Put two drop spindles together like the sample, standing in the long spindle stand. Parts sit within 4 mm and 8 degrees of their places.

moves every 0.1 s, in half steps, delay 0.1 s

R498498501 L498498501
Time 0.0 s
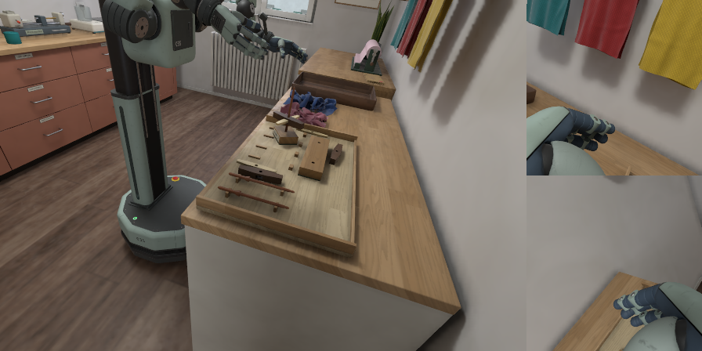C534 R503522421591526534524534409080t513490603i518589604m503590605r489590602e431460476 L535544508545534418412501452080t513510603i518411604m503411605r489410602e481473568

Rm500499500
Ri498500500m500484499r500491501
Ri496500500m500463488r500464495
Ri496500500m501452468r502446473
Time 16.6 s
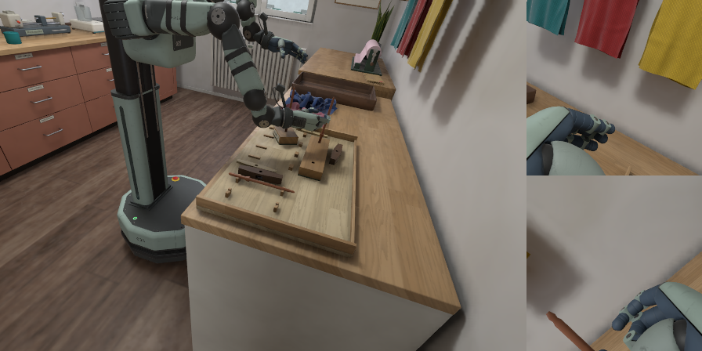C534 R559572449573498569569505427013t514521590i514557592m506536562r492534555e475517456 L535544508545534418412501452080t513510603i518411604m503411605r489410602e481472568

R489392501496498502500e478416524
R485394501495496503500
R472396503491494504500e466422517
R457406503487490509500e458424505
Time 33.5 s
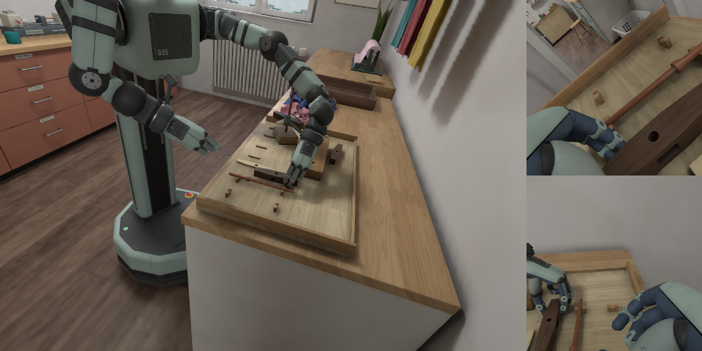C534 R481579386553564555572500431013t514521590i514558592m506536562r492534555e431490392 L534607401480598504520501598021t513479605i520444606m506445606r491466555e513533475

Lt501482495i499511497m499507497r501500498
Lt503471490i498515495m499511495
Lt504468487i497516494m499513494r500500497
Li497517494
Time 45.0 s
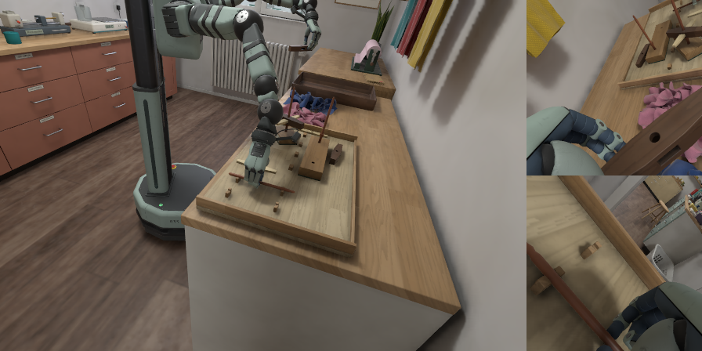C534 R509609390500600500470500404003t514525590i516545592m505536563r492534555e492522472 L560545587483598488445500583018t512477605i520445606m505447605r491464547e486499627

Rr500500498
Rm500500497
Rt500502500i500498499r500500498
Rm500500498r500501498
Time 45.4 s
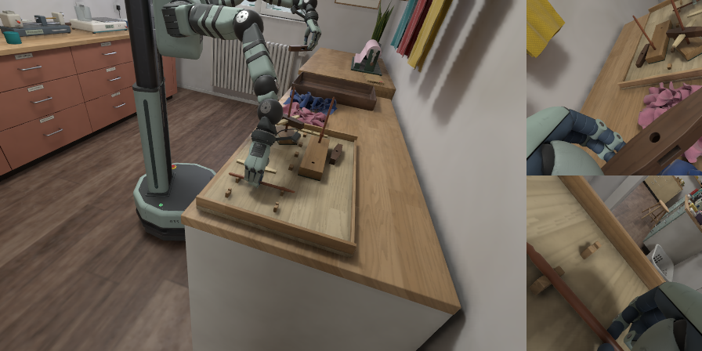C534 R509609390500600500470500404001t514527590i516545591m506536561r492534554e492522472 L560545587483598488445500583018t512477605i520445606m505447605r491464547e486499627

hold
Rt500502500
Rm500500499
hold
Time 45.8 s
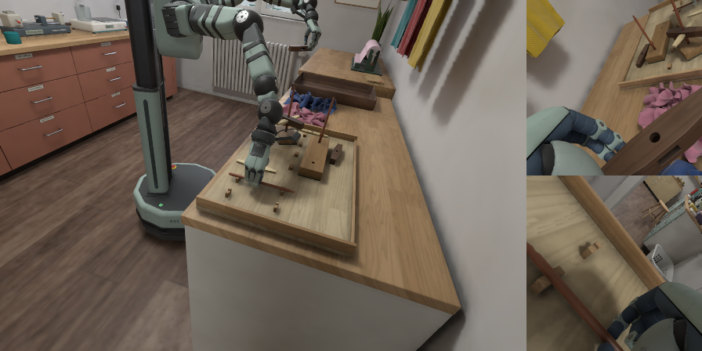C534 R509609390500600500470500404001t514527590i516545591m506536559r492535552e492522472 L560545587483598488445500583018t512477605i520445606m505447605r491464547e486499627

Ri500498499
hold
R496490502
R498480501
R499458503
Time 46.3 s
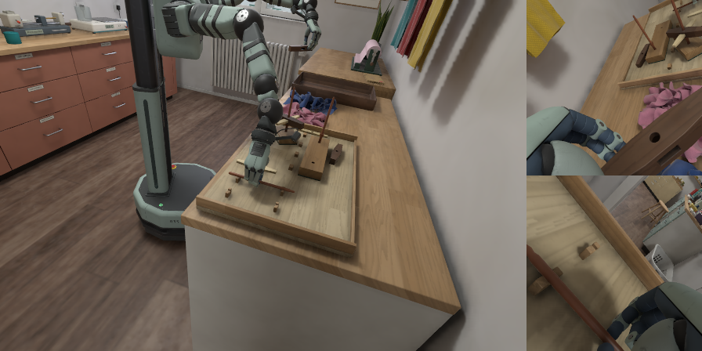C534 R509608390500600500470500404001t514527590i516545591m506536558r492535552e492522472 L560545587483598488445500583018t512477605i520445606m505447605r491464547e486499627

R502440504498500496500
R516440510496498484500
R532450515495496471500
R540464518495496467500
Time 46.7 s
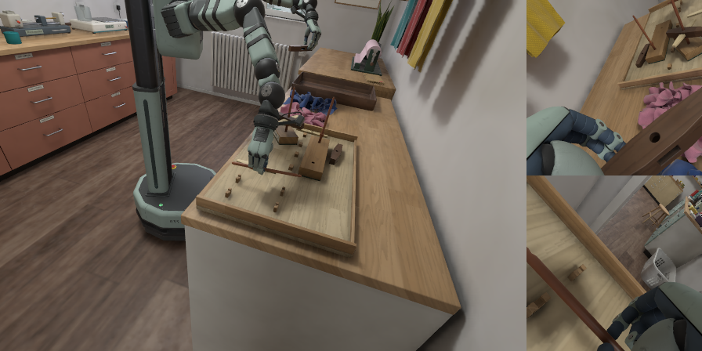C534 R514596392512599497472501404001t514527590i516545591m506536558r492535552e491510475 L560545588483598488445500583018t512477605i520445606m505447605r491464547e486499627

R543472519494496465500
R541478520493494463500e498478510
R539478521495494462500e498482510
R538478522495494462500
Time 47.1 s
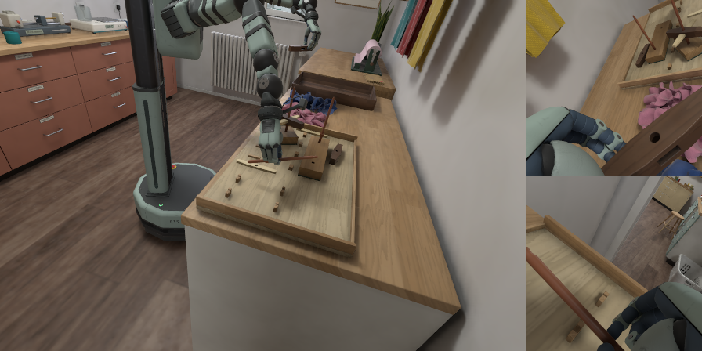C534 R523592395534594494476503403001t514527590i516545591m506536558r492535552e490505477 L560545587483598488445500583018t512477605i520445606m505447605r491464547e486499627

R536480522493494463500
R532482524494496465500
R532482524496496464500
R531482522495494462500
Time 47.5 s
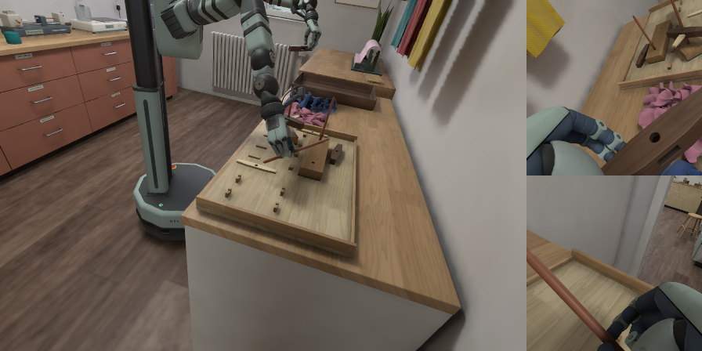C534 R533587400561579491481504402001t514527590i516545591m506536558r492535552e489501478 L560545587483598488445500583018t512477605i520445606m505447605r491464547e486500627

R531482522493494463500
R532482524493494463500
R532482524495494462500
R532482524495494462500
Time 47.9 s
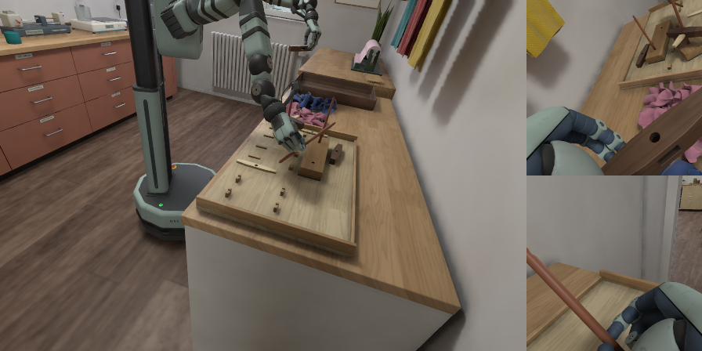C534 R541584404579561491486504401001t514527590i516545591m506536558r492535552e489501477 L560545587483598488445500583018t512477605i520445606m505447605r491464547e486500627

R529484523494496465500
R528486524494496465500
R524488526495494462500
R520492526495494462500
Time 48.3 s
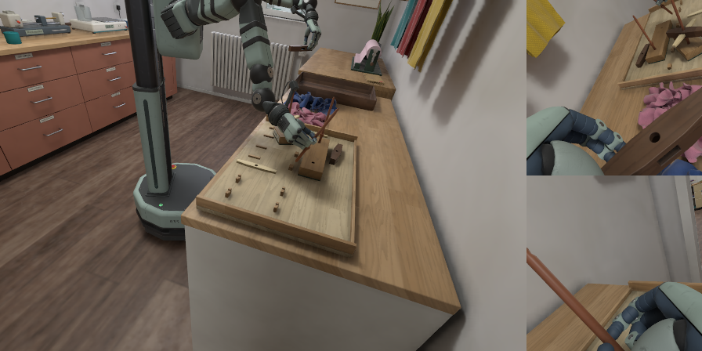C534 R548580408592537492490502401000t514527590i516545591m506536558r492535552e488503475 L560545588483598488445500583018t512477605i520445606m505447605r491464547e486500627

R518494527493494463500t501503499i500498500
R516496528493494463500
R513496527496494464500
R509496522497496470500
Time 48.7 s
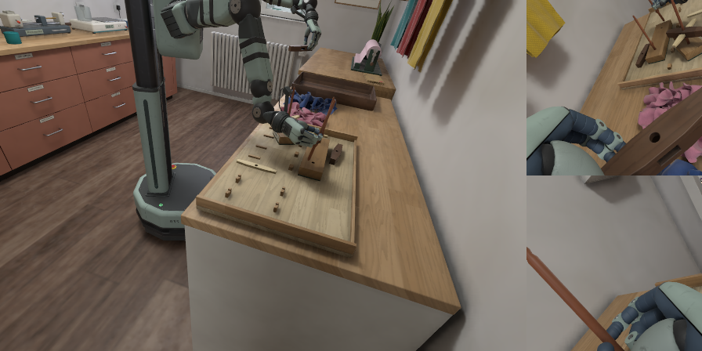C534 R553579415600507495495499400000t515528590i516545592m506536558r492535552e488513470 L560545587483598488445500583018t512477605i520445606m505447605r491464547e486499627

R504496518496496478500
R501496511
hold
hold
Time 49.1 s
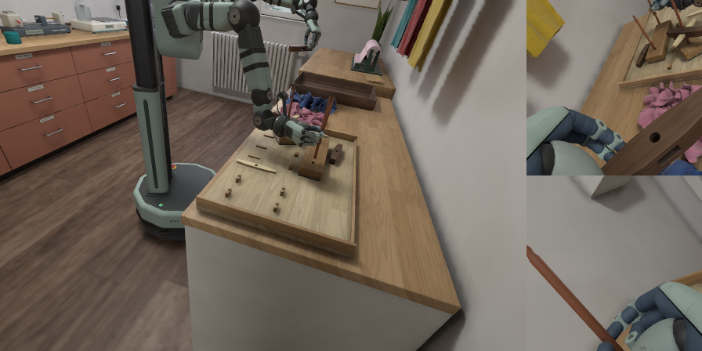C534 R554578417600497496496497400000t515528590i516545592m506536558r492535552e488516469 L560545587483598488445500583018t512477605i520445606m505447605r491464547e486499627

hold
hold
R501508502504500500500
R502516504507500501500
R499512503
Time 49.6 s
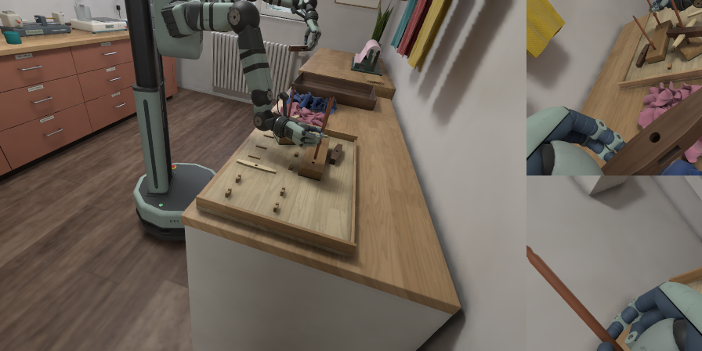C534 R555580417600497497497499400000t515528590i516545592m506536558r492535552e488517469 L560545588483598488445500583018t512477605i520445606m505447605r491464547e486499627

hold
hold
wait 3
R498500501
R496502502498500501500 Li498519493
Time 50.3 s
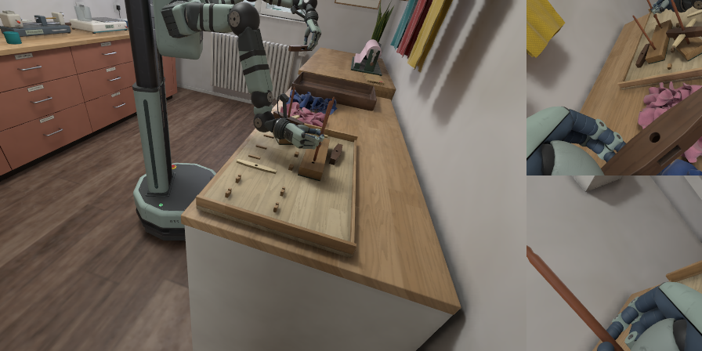C534 R555581417600498497497500400000t515528590i516545592m506536558r492535552e489518468 L560545587483598488445500583018t512477605i520445606m505447605r491464547e486499627

R496504502
R496506502
R496508502
R496508502
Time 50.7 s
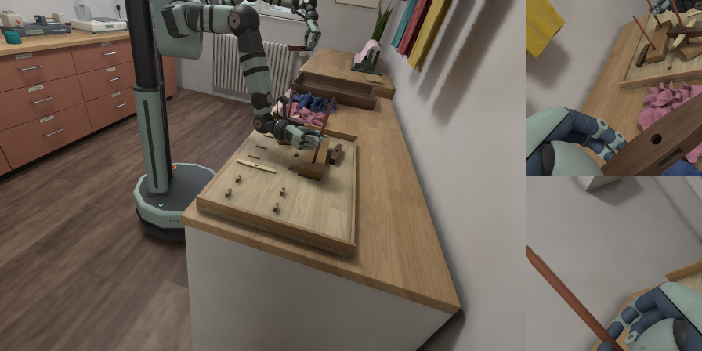C534 R555582417600498497497500400000t515528590i516545592m506536558r492535552e489519468 L560545587483598488445500583018t511477605i521446606m505446605r491464547e486499627

R496508502
R496508502
R498508501
R498508501 Lt506470488
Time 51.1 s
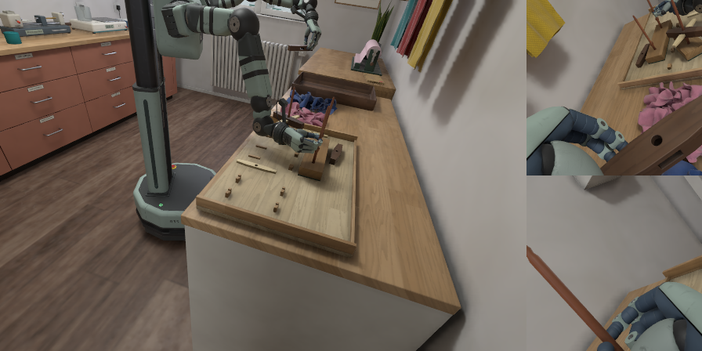C534 R554585417600498497497500400000t515528590i516545592m506536558r492535552e489521468 L560545587483598488445500583018t511477604i521447606m505446605r491464547e486499627

R496508502
R496508502
R497508504
R499506503
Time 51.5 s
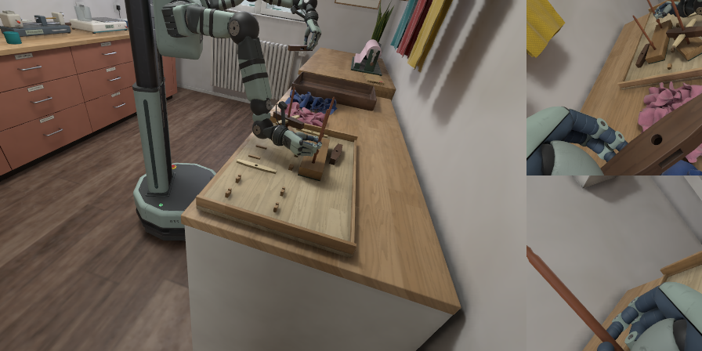C534 R554587417600498496496500400000t515528590i516545592m506536558r492535552e489524468 L560545587483598488445500583018t512477605i521447606m505447605r491464547e486499627

R498504501t500501499i501497498 Li496519492
R496504502
hold
hold
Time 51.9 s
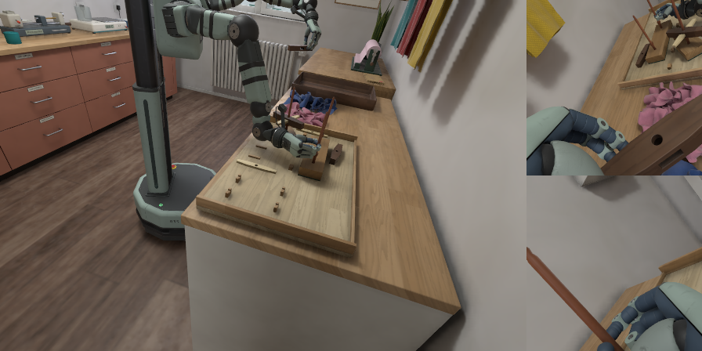C534 R554589417600498497497500400000t515528590i516544592m506536558r492535552e489526468 L560545587483598488445500583018t512477605i522447605m505447605r491464547e486499627

hold
Lt507469487
hold
R498496501
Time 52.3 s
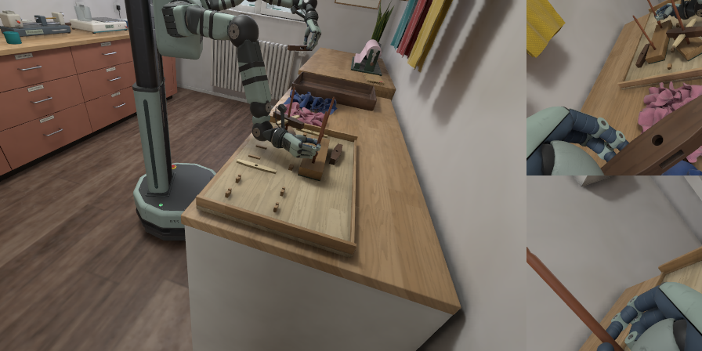C534 R554589417600498497497500400000t515527590i516544592m506536558r492535552e489526468 L560545588483598488445500583018t512478605i522447605m505447605r491464547e486500627

hold
hold
Rt500501500i500499500 Li494520492m500512495
Rt500501500i500499500
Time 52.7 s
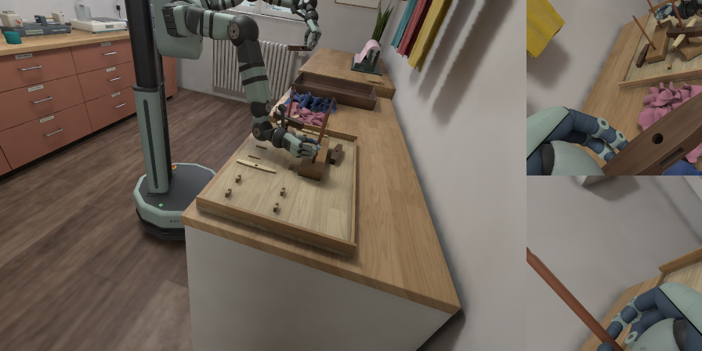C534 R554589417600498497497500400000t515527590i516544592m506536558r492535552e489525468 L560545587483598488445500583018t513478605i522447605m505447605r491464547e486500627

Rt500499500i500501500
Li500517494m499510496
Rt500498500i500501500
Ri500502500 Lt500469487
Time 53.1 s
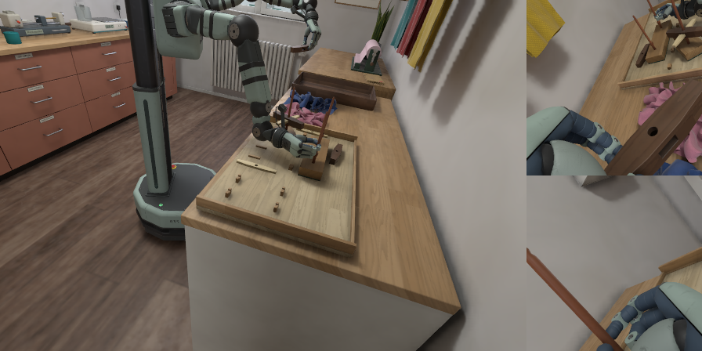C534 R555589417600498497497500400002t515526590i516545592m506536558r492535552e489525468 L560545587483598488445500583017t517478605i517446606m505449605r491464547e486500627

Rt500495500i500505500
Rt500496500i499508499m500500502r500500502 Lt499469487i499518492
Rt500498500m500500503r500499502
Rt500501500i499504500m500500503r500499503
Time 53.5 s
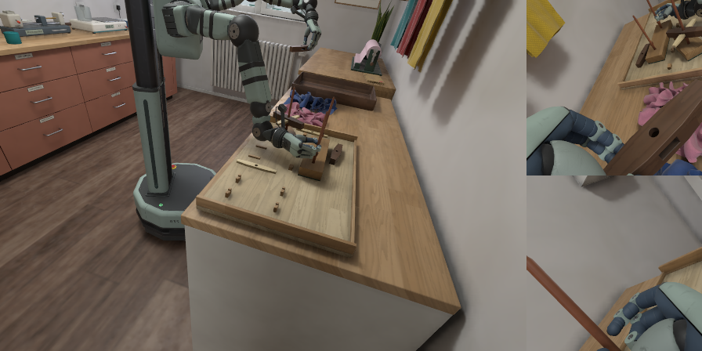C534 R555589417600498497497500400009t515522590i516551592m506536559r492535553e489525468 L560545587483598488445500583018t516477605i518446606m505448605r491464547e486499627

R495498503t500499500i499504500m500500502 Lt499470487i500518493m500510495
R484498504i499504500
R474492502i499504500m500500501
R467484501
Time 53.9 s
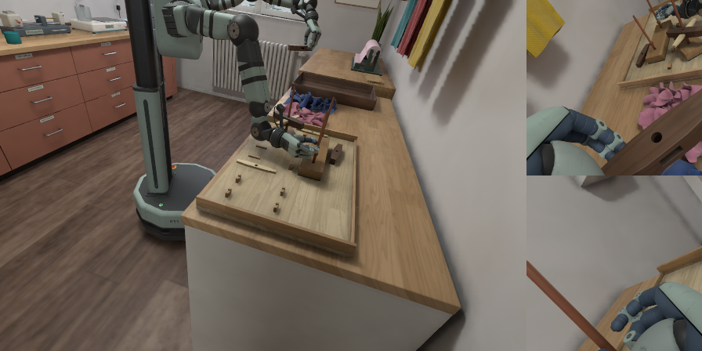C534 R553589417600499496496500400012t514521590i515556591m506536562r492534555e489525467 L560545587483598488445500583018t512477604i520446605m506446605r491464547e486499627

R470484502
R483490502
Lt507471488i496518493m498514494
hold
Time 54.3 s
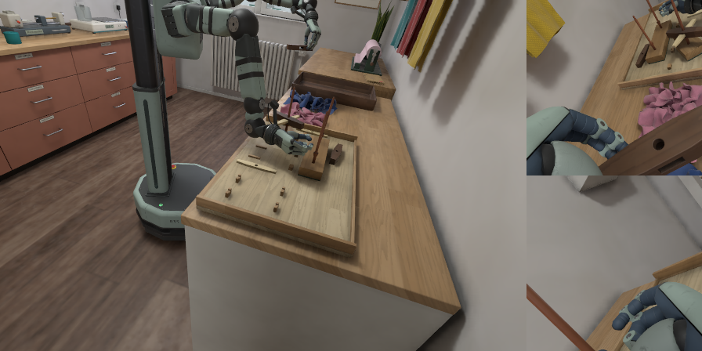C534 R548587417600498497497500400013t515521590i514558591m506536562r492534555e488522467 L559545588483598488445500583018t509476604i521447605m507445605r491464547e486499627

hold
Rt500500501i500501501 Li499517494
R496496502t500496507i499506508
Rt500485513i498518513
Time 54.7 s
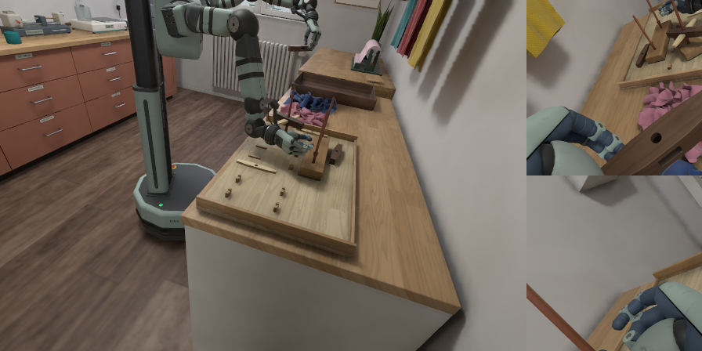C534 R548587417600498497497500400014t514521591i514558592m506536562r492534555e488522467 L560545587483598488445500583018t512477605i518446606m505446605r491464547e486500627

Rt501477513i499523511
Rt499474507i500524504
hold
Rt498491499
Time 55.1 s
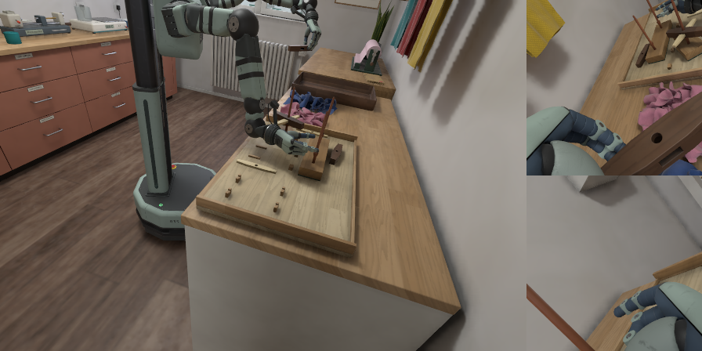C534 R548587417600498497497500400052t514496605i513586604m506536562r492534555e488522467 L560545587483598488445500583018t512477605i519446606m506446605r491464547e486500627

Rt499496499
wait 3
R494476514503500505500t500503501i500492502
R489450528506500513500t500507501i500489502
R483424542508500521500t500510501i500487501
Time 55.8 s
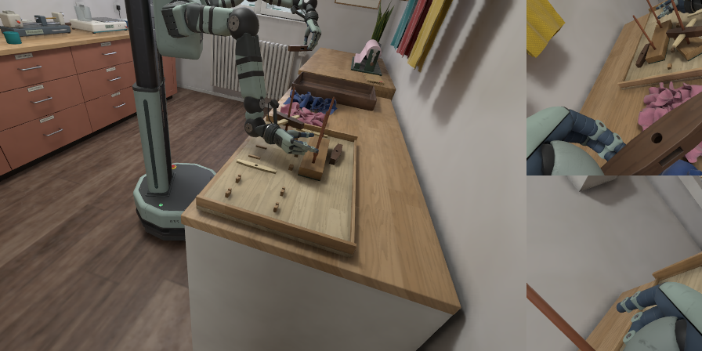C534 R548585418600500496496501400059t513490603i513588604m506536562r492534555e488519468 L560545587483598488445500583018t512477605i519446606m506446605r491464547e486500627

R477410549509502527500t500511500i500488500
R476406554512502530500t500511500i500489500e465368551
R477412558513500531500t500511500i500496500e455376562
R484428562512500532500t500506500i500495500e450396561
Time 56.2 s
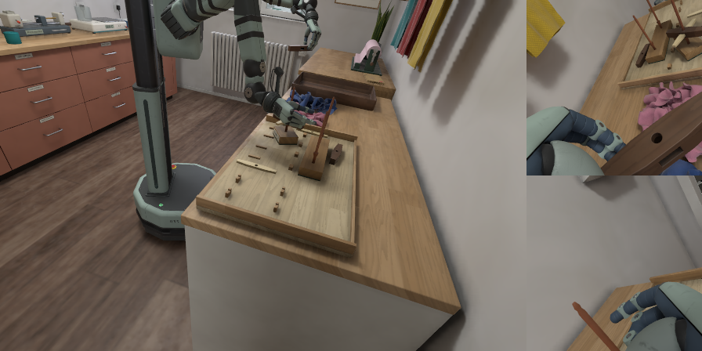C534 R544566430598521497495510401036t513504605i513570606m506536562r492534555e481485480 L559545588483598488445500583018t512477605i519446606m506446605r491464547e486499627

R490444565512502534500t500505500e452416562
R496460569514502533500e463436565
R502472571514502533500t500499500i500499500
R505484573514502533500t500503500i500496500m500500499r500500499
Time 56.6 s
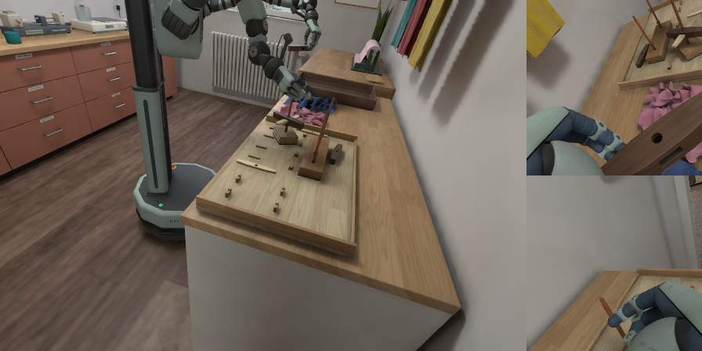C534 R543557442591542499491518402029t513510605i513567605m506536562r492534555e473473490 L559545587483598488445500583018t512477605i519446606m506446605r491464547e486500627

R508494574514502533500t499500500i500499500m500501500r500500501
R508500574514502533500t500502500i500498500r500500501
R511502575514500533500i500502500m500500501r500500501
R511504575514500533500t500501500
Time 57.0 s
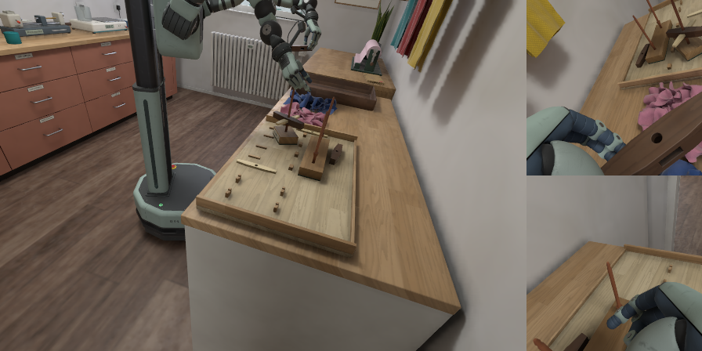C534 R544556458578563504484525405027t513511605i513565605m506537562r492534556e470467503 L560545588483598488445500583018t512477605i519446606m506446605r491464547e486500627

R513506576514502533500
R518516576514502533500
R522530576514500533500
R530550570512500530500
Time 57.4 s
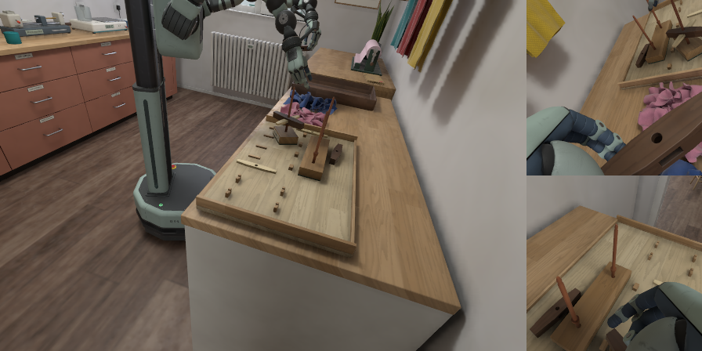C534 R548559477558580512476532408027t513511605i513567605m506536563r492534556e474469512 L559545588483598488445500583018t512477605i519446606m506446605r491464547e486500627

R537566562511500526500
R541580547509500518500
R542586531505500511500
R541590524504500507500
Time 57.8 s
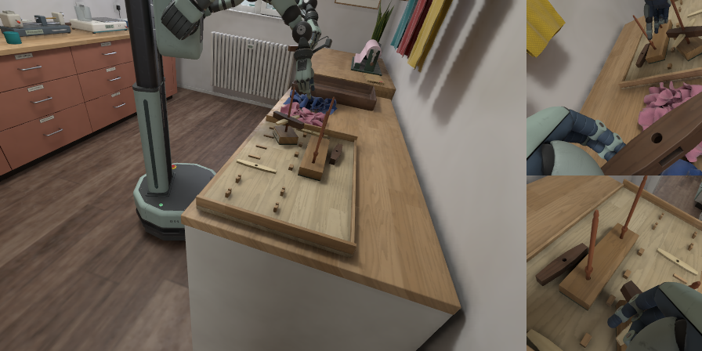C534 R555573488544588518470534411027t513512605i513567605m506536563r492534556e485479515 L560545588483598488445500583018t512477605i519446606m506446605r491464547e486499627

R538588523505500506500
R532572520504500504500
R524552513
R511526508500500500500
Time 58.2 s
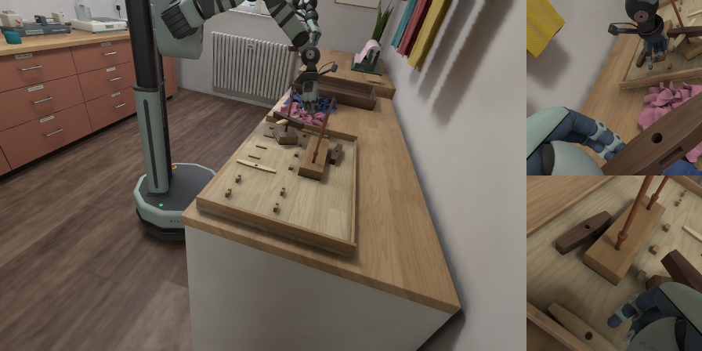C534 R564591493539590521468534412027t513512605i513567605m506536563r492534556e496495516 L560545588483598488445500583018t512477605i519446606m506446605r491464547e486499627

R502506504
hold
hold
R496510502
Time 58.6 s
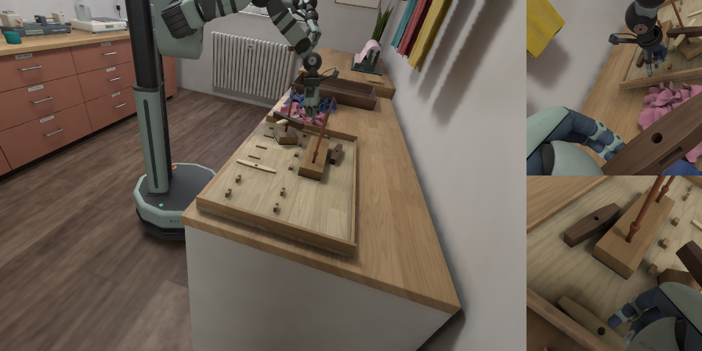C534 R566595494539590521468534412027t513512605i513567605m506536563r492534556e498499516 L560545588483598488445501583018t512477605i519446606m506446605r491464547e486499627

R499522503501500502500
R500530504
R499532503502500499500
R498528501
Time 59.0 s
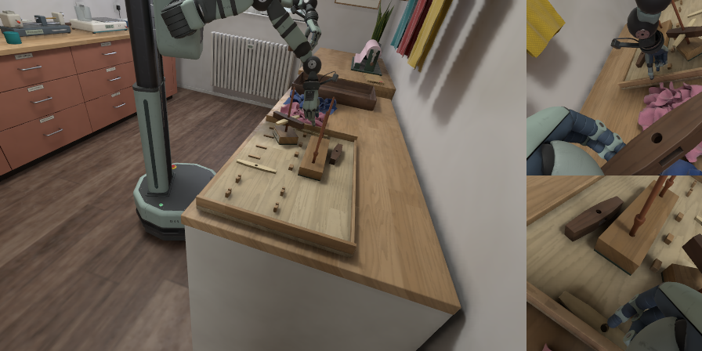C534 R566600494538590521467535412027t513512605i513567605m506536563r492534556e500504516 L560545588483598488445500583018t512477605i519446606m506446605r491464547e486499627

R496522502
R496512502
R498506501
hold
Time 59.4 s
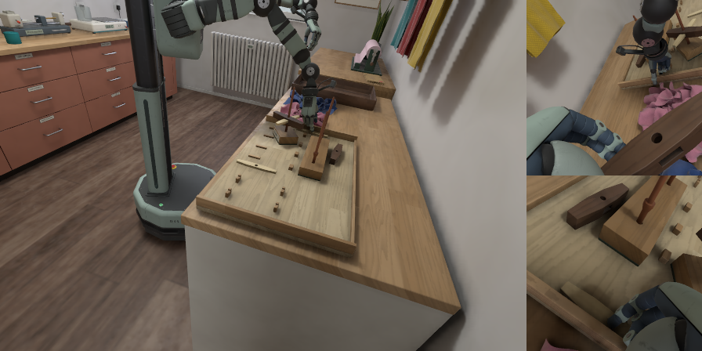C534 R566604494539590521468535412027t513512605i513567605m506536563r492534556e501506516 L560545588483598488445500583018t512477605i519446606m506446605r491464547e486499627

hold
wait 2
R498502501
R494502501
R486502503
